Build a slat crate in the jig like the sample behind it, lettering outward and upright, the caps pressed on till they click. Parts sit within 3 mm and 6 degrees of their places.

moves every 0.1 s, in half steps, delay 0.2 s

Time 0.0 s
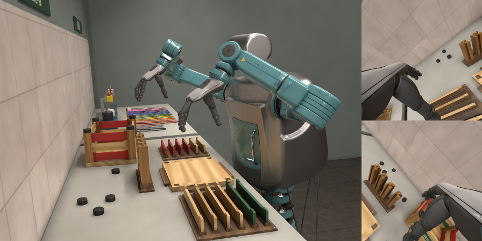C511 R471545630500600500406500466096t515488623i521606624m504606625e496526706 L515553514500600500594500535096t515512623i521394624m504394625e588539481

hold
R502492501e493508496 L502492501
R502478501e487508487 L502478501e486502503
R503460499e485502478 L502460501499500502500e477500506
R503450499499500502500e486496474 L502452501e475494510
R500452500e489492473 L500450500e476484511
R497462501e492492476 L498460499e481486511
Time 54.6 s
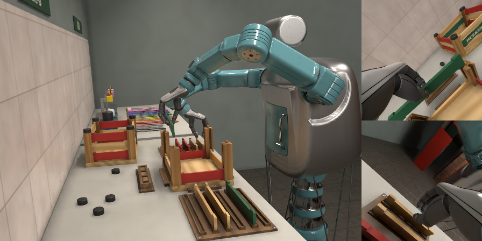C511 R522600677510599502598490516018t515530624i521563625m504564625e542537714 L488565587495600499599505513003t515461625i521443626m504443626e557499533

L499518502
L500512500
hold
hold
hold
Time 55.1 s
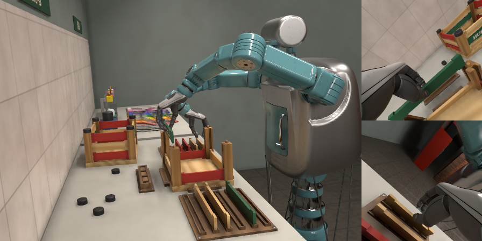C511 R522600677510599502598490516018t515530624i521563625m504564625e542537714 L487570588493600499598507516003t514461624i521443626m504443626e555503533

L500506500499500502500
L500514500499500504500
L502518501
L500518500
L500520500
L500520500e492518497
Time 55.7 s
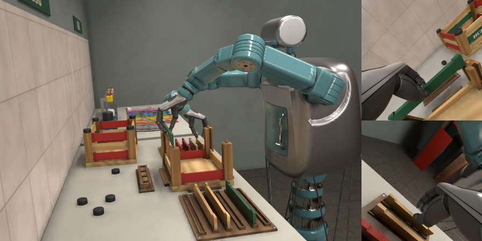C511 R522600677510599502598490516018t515530624i521563625m504564625e542537714 L487572588491600499598509516003t514461624i521443626m504443626e554505533

L500516500e491522496
L500508500e494516494
L500504500e498508496
Le499504497
hold
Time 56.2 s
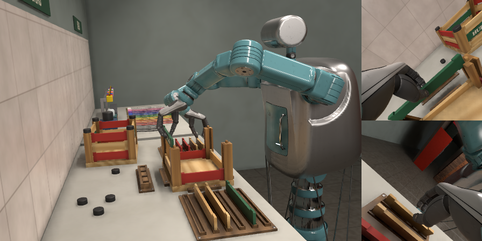C511 R522600677510599502598490516018t515530624i521563625m504564625e542537713 L487576587491600499598509516003t514461624i521443626m504443626e553508532

hold
hold
R500518500 L500526500
R499536502 L500556500
R499542502e499512497 L500580500e481560500
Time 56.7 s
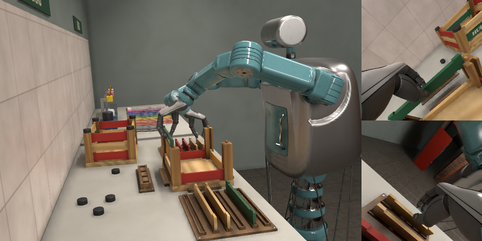C511 R522601677510599502598490516018t515530624i521563625m504564625e542538713 L487578587491600499598509516003t514461624i521443626m504443626e552510532

R500538500t500503500i500498500m500497500e496514492 L500584500e482566498
R500528500t500505500i500495500m500495500 L500566500
R500518500t500505500m500495500 L500538500t501492497i500505498
R500508500t500505500i500495500m500495500 L500516500t500497499i500502499m500501499
Rt500505500i500495500m500495500 L500500500t500501500i500499500m500499500
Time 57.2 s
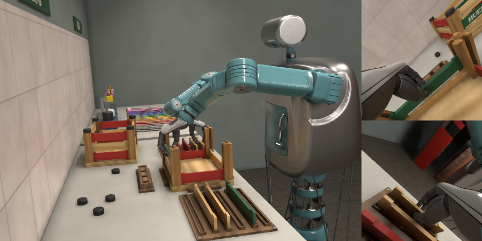C511 R522610677510599502598490516009t515535624i521559625m504559625e541541712 L487596588492600499598509516004t514462624i521443625m504443625e549522532

Rt500505500i500495500m500495500 L500476500t500501500i500498500m500498500
Rt499500500m500500499 L504456498t500502500i500498500m500498500
R500494500t500505498i499498499m500498499 L522448481t500502500i500497500m500497500
R500488500t501509497i499496498m500497498 L544452462t500506500i500495500m500495500e525456452
R500466500t501513495i499495497 L566470440i500496500m500496500e537460433
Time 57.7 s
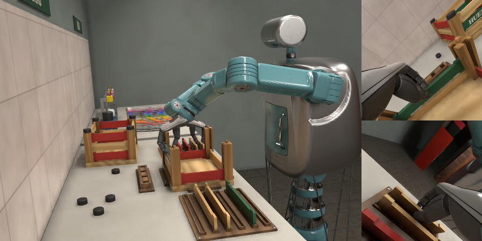C511 R522609677510599502598490516005t515536625i521556626m504556625e541541712 L490587585491600499598509516010t514465625i521440625m504439625e550518530

R499444494t501511496i500494497m501496498 L581488429t501504500
R495424475500508500500i500493497 L591500421
R487414451500518500500e486452481 L597500415e559488410
R481424423500530500500e475452462 L597502411498498499500e568492411
R475438400502538501500e469466449 L593504410e577502409
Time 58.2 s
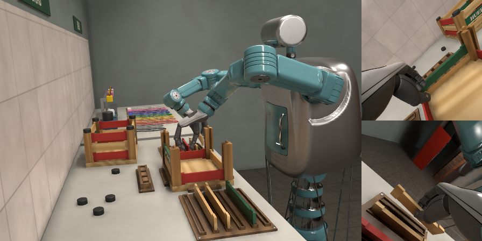C511 R520592670510600501599490508003t516538624i521556625m505556625e541534711 L512584565491600499598509516018t515469625i521436625m504436625e562511508

R472448390500542500500e468480443 L580512404500500500500e589516408
R471450388499544502500e471482442 L567518395e608548399
R473452389499544502500 L555524388e627580399
R474452387499544502500e478488442 L548530383e645592414
R478456385499544502500e481492445 L545532381e657582436
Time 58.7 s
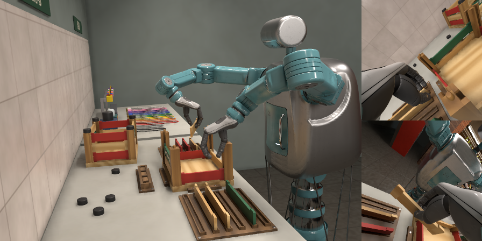C511 R512578641509600498595491469003t516538624i521556625m505556625e533527697 L530588538490600499598510516018t515469625i521436625m504436625e589521482

R481462384500544500500e482490440 L541532383
R487464381501546503500e489478445 L538526396499500502500
R496472380501548503500e493480450 L534524412
R504480378499548502500e493484450 L525522437
R509486377499546502500e498484453 L514520461
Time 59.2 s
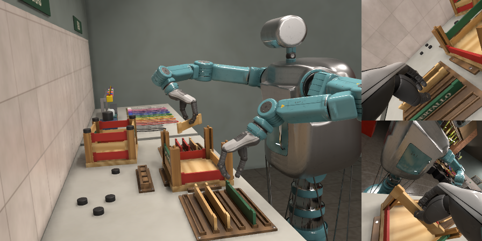C511 R509569612506600496577492437003t516538624i521556625m505556625e529523681 L540595513489599499598511516018t515469625i521436625m504436625e626538473

R517494377501546503500e500480450 L505518482
R519496376501548503500e502480446 L502516494
R521498377499548502500e504480443
R520500379499546502500
R519502391501542503500 L500500500
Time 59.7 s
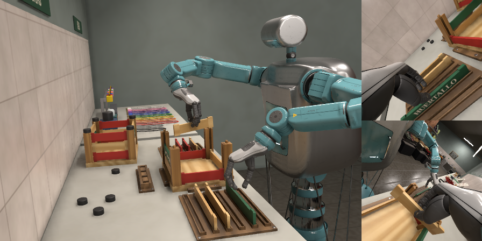C511 R513567576504600494540493408003t516538624i521556625m505556625e529518666 L541600508490599498598510516018t515469625i521436625m504436625e631540474

R517502406501536503500
R510506435499526502500
R505510460499516502500e510490471
R501514484e504496486
R501514496e499502497
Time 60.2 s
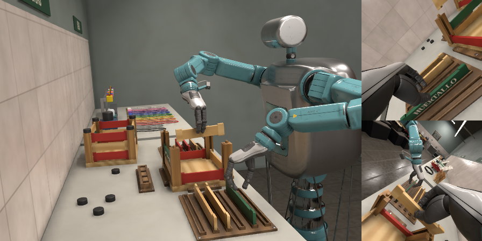C511 R516568558502600495517494402003t516538624i521556625m505556625e532514651 L541600508490599498598511516018t515469625i521436625m504436625e631540474

R499512502e499506502
R499504502
hold
hold
R501504498499496504500
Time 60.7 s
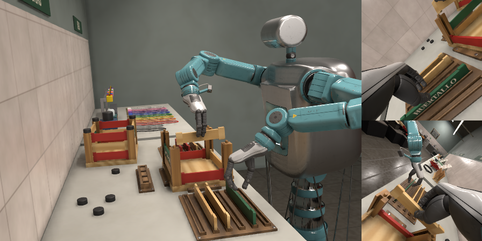C511 R516570558501600494516494402003t516538624i521556625m505556625e532514651 L541600508490599498598511516018t515469625i521436625m504436625e631540474

R501512498500494507500
R501518498501496506500
R500520500501498503500
R500522500
R500522500
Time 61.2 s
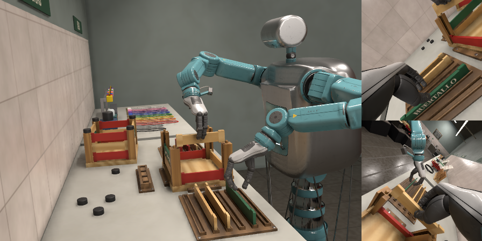C511 R516573557497600494519495402003t516538624i521556625m505556625e532515650 L541600508490599498598511516018t515469625i521436625m504436625e631540474

R500516500
R500508500
hold
hold
hold
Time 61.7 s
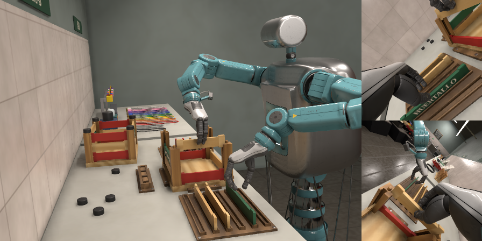C511 R516576557497600494519495402003t516538624i521556625m505556625e531517650 L541600508490599498598511516018t515469625i521436625m504436625e631540474

R500528500 L500518500
R500558500e496524492 L500534500
R500580500 L498542499
R500582500 L500538500t500496500i500503500m500503500
R502566501 L500528500t500493500i500505500m500505500
R502540501t500508498i500495499m500497499 L500518500i500505500m500505500
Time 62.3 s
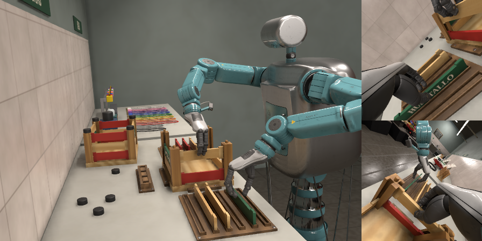C511 R516591557498600494519495402003t516538624i521556625m505556625e530525649 L541607508490599498598510516017t515469625i521437625m504437625e629539473

R500516500t500503500i500498500m500499500 Lt500494500i500506500m500506500
R500500500t500499500i500501500m500501500 Lt500495500i500506500m500506500
R500476500t500499500m500501500 Lt500499500i500504500m500503500
R498454503t500498499i500502499m500502499e502468504 Lt500495498i500502499m501501499
R491438528500498500500t500498500i500503500m500503500 L500496500t501490496i500504498m501501498
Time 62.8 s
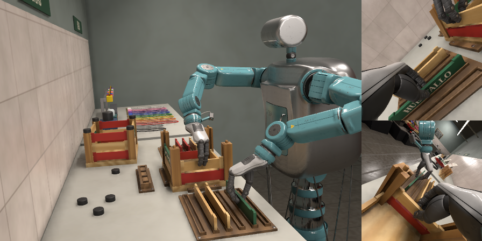C511 R516594557497600494519495402006t516536625i522557625m504557625e529527649 L541609508489599498598511516005t515463626i521443626m503443626e627539473

R483436558500494500500t500495500i500505500m500506500 L500488500t501487495i500506497m501502498
R472460594500490500500i500505500m500505500 L500466500m500503498
R463488617500488500500i500503500m500503500e491504604 L499444504i499508497m500505498
R464504627501484498500e495518605 L493422522
R467510629499480497500e502524599 L484408542
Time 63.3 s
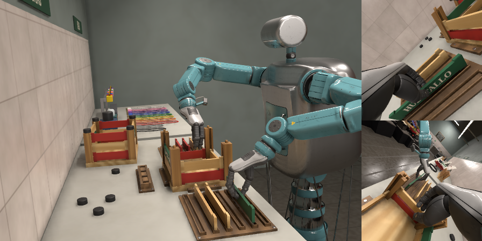C511 R511583575497600494525495403017t516531624i522563625m504563625e528522666 L541603508489599498598511516003t515461624i522443625m504442625e630540474

R475514629499472497500e507530591 L473412566499500497500
R482514632501464498500e510530579 L467422586e395458500
R490516632501454498500e512530565 L465430597e378452511
R497516632499446497500e514524555 L466436599e374446524
R504516632501440496500e511522541 L469438602501500498500e374434539
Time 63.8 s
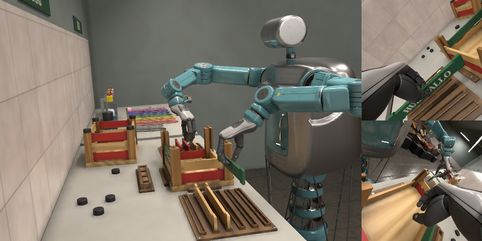C511 R506586610500600493551494414018t516531624i522564625m504563625e530529689 L535581526491600498598509516003t515462624i521443625m504443625e611531474

R508518633501436496500e509516530 L473442607
R511520632502432497500 L481452612
R515520630502428497500 L489462618
R518522629503426495500 L499472621499500497500
R516524628503426495500e511504524 L508482623e405452605
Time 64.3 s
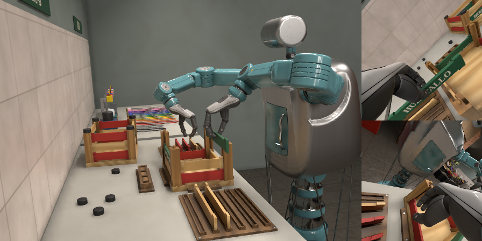C511 R508590644506600494590492457018t516531624i522564625m504563625e534533699 L529568555492600499598509516003t515462624i521443625m504443625e579515489

R516526618504432498500e512498525 L515494623e418460614
R514524603504440498500e514500526 L522502620e428472616
R509522573504456498500 L522506608501502498500e443484611
R505522544503472499500 L520510590e459492595
R501520520 L514510562
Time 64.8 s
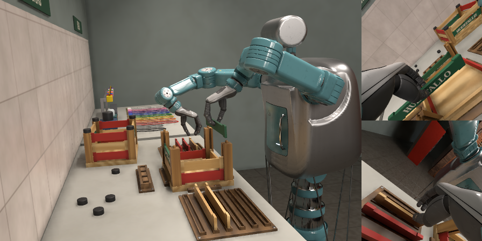C511 R513597674510599501599490513018t516531624i522564625m504563625e537534706 L534566588494600498598507516003t515462624i521443625m504443625e559506519

R503516507 L509510537
R502510501 L503512517
L499514504
R498500499500498500500 L500510500
hold
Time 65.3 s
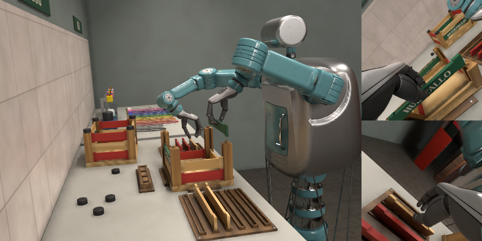C511 R513600675510599502598490516018t516531624i522564625m504563625e537536707 L535569595494600499599506516003t515462624i521443625m504443625e554506529

hold
hold
L498506499502500501500
L498512499501502503500
L498516499501502503500
L500520500
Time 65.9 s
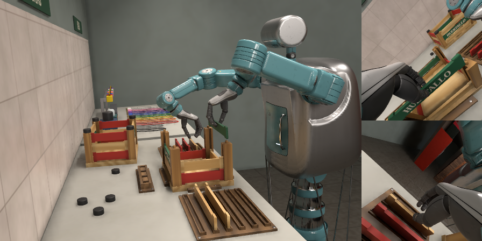C511 R513600675510599502598490517018t516531624i522564625m504563625e537536706 L535571595492600499599508515003t515462624i521443625m504443625e554507529

L500522500
L500520500
L500514500
L500510500t502489497m500504499
hold
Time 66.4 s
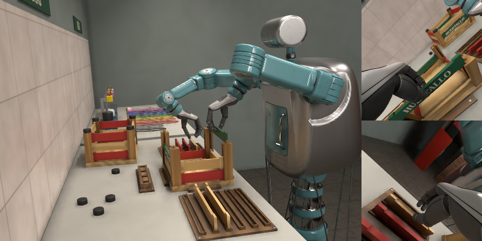C511 R513600675510599502598490517018t516531624i522564625m504563625e537536706 L535576595492600499599508515003t515462624i521443625m504443625e553510530

hold
hold
R500518500 L500526500
R500536500 L500556500e487528513
R500542500e499512494 L500580500e482540519
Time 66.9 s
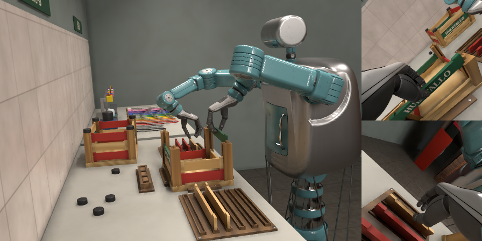C511 R513601675510599502598490517018t516531624i522564625m504563625e537536706 L535578595492600499599508515003t516462625i521443625m504443626e552512530

R500538500t500503500i500498500m500497500e496516492 L500582500
R500528500t500506500i500496500m500495500 L503564499
R500518500m500495500 L501540498t501492497i500506498m500503498
Rt499505500i500496500m500495500 L500516500t500497499i500502499m500501499
R500502500t499504500i500496500m500495500 L500498500t500501500i500499500m500499500
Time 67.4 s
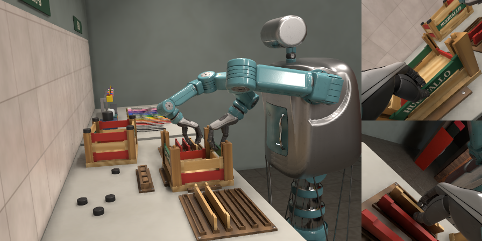C511 R513610675510599502598490517010t516535624i522560625m504559625e536540705 L535595595492600499599508515003t516462625i521443625m504443626e549522534

Rt500505500i500496500m500495500 L500478500t500501500i500498500m500498500
R500500500t500500499i499495500m500500499 L498458496t500502500i500498500m500498500
R500496500t500503499i499499500m500498499 L490440479t500502500i500498500m500497500
R500488500t501507497i499497498m500497498e499498502 L477436456t500506500i500495500m500495500e530454441
R500466500t501512497i500496498m500496499e503484507 L461456424499498502500e540468414
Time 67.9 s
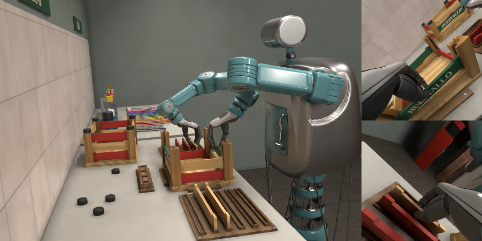C511 R513610675510599502598490517006t515536625i521556626m504557626e536540705 L534588594492600499599508515009t515464625i521441625m504441625e550517530

R499444497500504500500t501513496i500494498m500496498e503474507 L451486400e549492396
R498424482500518500500i500494498e501466503 L447504388
R495412461500536500500t501511497m500495498 L446510385
R490420438502556501500 L452512384
R489436423502570501500 L458514381
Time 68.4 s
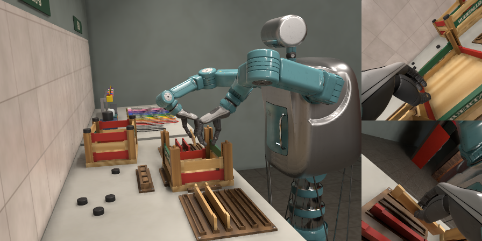C511 R512592670509600500600491498003t515538625i521557625m504556626e537533706 L520584566491600499598509516018t515470625i521436625m504436625e564515504

R487446415499578502500e502480501 L469516379499500502500e578522422
R488448413499580502500e508476510 L478518378e580522430
R490448414501580503500e508474510 L487520379e584526438
R488450413501580503500e509474511 L494522379e585530444
R488450413499580502500e513472513 L502526377499498502500e585528455
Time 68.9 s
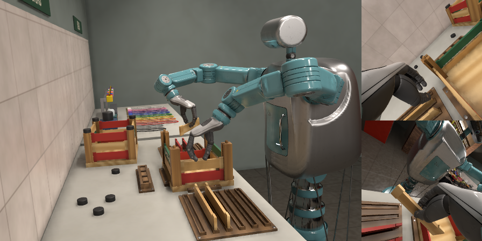C511 R508577647506600496575493434003t515538625i521557625m504556626e538528707 L514588534491600499598509516018t515470625i521436625m504436625e585522484

R489454416500578500500e512472510 L504530381e582538463
R489462426499570502500e510470507 L505528395e571540472
R491474437501558503500 L505530412e553530482
R493490457499540502500 L504526440499500502500e529516493
R495502475500524500500 L500522467
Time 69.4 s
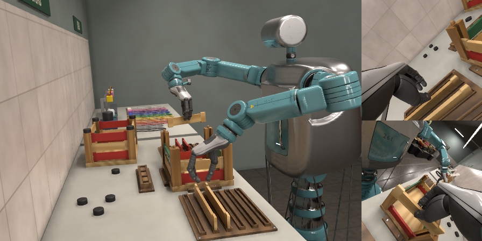C511 R506567629502600494527494404003t515538625i521557625m504556626e541520708 L515595508490600498598510516018t515470625i521436625m504436625e604531475

R498510489 L500518486
R499514497499504502500t500511496 L501516496
R500512500
hold
hold
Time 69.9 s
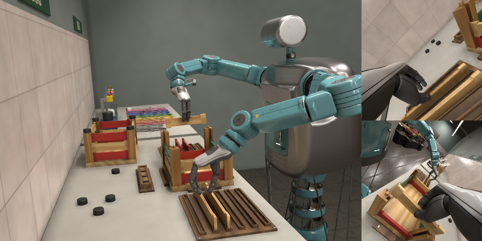C511 R505569626501600494516494401003t515538625i521557625m504556626e541519708 L515600503490599498598510516018t515470625i521436625m504436625e605532475

hold
R500502500502496501500
R502504501502492504500
R503504499501492506500
R501506498501494503500
R500512500
